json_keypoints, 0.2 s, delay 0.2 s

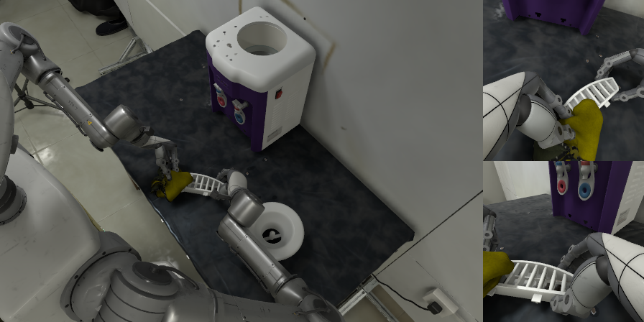R 481 -26 29, -21 53 -82, 93 36 0, 40, tips 14 21 134, 25 79 136, 7 76 135, -11 72 131. L 415 104 60, -36 -64 -68, -86 -6 51, 5, tips 15 -32 136, 26 -52 135, 9 -55 137, -11 -47 129. Base. Camera 100 -424 1088, 41 32 -85, 64 -77 1
{"right": {"points": [505.9, -90.4, 127.0, 453.1, -37.3, 28.5, 509.2, -15.4, 28.6], "thumb": [13.8, 21.3, 134.1], "index": [25.2, 79.3, 135.6], "middle": [6.9, 76.3, 135.2], "ring": [-11.4, 72.3, 131.3]}, "left": {"points": [457.3, 181.1, 141.4, 403.8, 103.0, 66.6, 425.3, 104.4, 53.9], "thumb": [15.4, -32.4, 135.5], "index": [25.7, -52.0, 135.1], "middle": [9.0, -55.2, 137.1], "ring": [-11.1, -46.6, 129.1]}, "base": [0.0, 0.0, 0.000]}

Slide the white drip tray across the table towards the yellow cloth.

{"right": {"points": [505.9, -90.5, 127.0, 460.1, -34.5, 28.6, 502.3, -18.1, 28.7], "thumb": [15.8, 41.3, 130.1], "index": [24.2, 68.7, 133.3], "middle": [6.8, 70.5, 133.4], "ring": [-11.3, 69.8, 130.4]}, "left": {"points": [457.9, 178.6, 138.4, 406.6, 101.0, 62.0, 423.9, 102.0, 52.0], "thumb": [21.4, -74.3, 117.1], "index": [18.6, -32.3, 125.1], "middle": [5.0, -40.7, 129.1], "ring": [-11.2, -47.5, 129.2]}, "base": [0.0, -0.1, 0.000]}
